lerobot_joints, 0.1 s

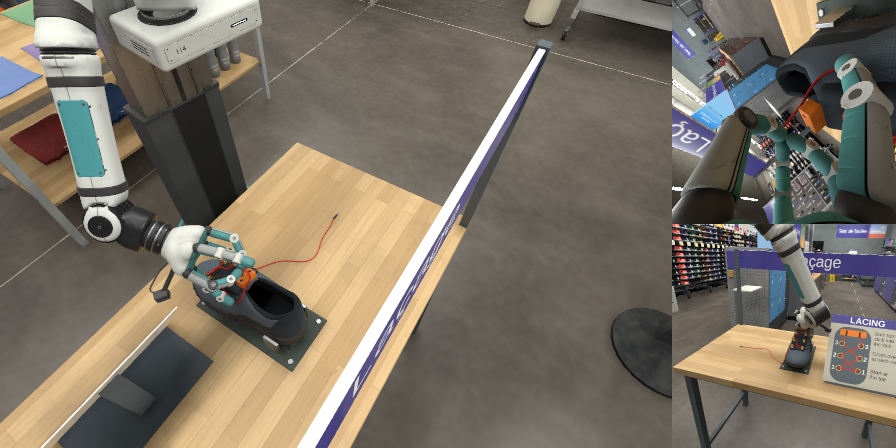R joints 48 65 84 89 63 121, 651 -319 213, 81 44 -40, -49 87 -5, 2, tips 0 -8 133, 89 -29 145, 5 9 135, -6 6 133, -90 -29 145. Torso joints 859. Base. Camera 1028 -482 849, -39 46 -80, 76 65 0
{"j1.pos": 47.8, "j2.pos": 64.6, "j3.pos": 84.5, "j4.pos": 88.9, "j5.pos": 62.8, "j6.pos": 121.1, "grip.pos": 1, "thumb_x.pos": 0.0, "thumb_y.pos": -8.1, "thumb_z.pos": 132.9, "index_x.pos": 89.0, "index_y.pos": -28.7, "index_z.pos": 145.0, "middle_x.pos": 5.4, "middle_y.pos": 8.6, "middle_z.pos": 135.1, "ring_x.pos": -6.5, "ring_y.pos": 6.1, "ring_z.pos": 133.0, "little_x.pos": -89.9, "little_y.pos": -29.4, "little_z.pos": 144.9, "t1.pos": 858.8, "forward.pos": 0.0, "left.pos": 0.0, "turn_left.pos": 0.0}

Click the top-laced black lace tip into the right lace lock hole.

{"j1.pos": 47.9, "j2.pos": 65.1, "j3.pos": 83.8, "j4.pos": 88.7, "j5.pos": 62.9, "j6.pos": 121.3, "grip.pos": 0, "thumb_x.pos": 0.0, "thumb_y.pos": -3.0, "thumb_z.pos": 128.9, "index_x.pos": 89.2, "index_y.pos": -28.6, "index_z.pos": 144.9, "middle_x.pos": 0.3, "middle_y.pos": 0.6, "middle_z.pos": 128.1, "ring_x.pos": -1.5, "ring_y.pos": 2.0, "ring_z.pos": 128.9, "little_x.pos": -89.5, "little_y.pos": -29.4, "little_z.pos": 145.1, "t1.pos": 858.8, "forward.pos": 0.0, "left.pos": -0.1, "turn_left.pos": 0.0}
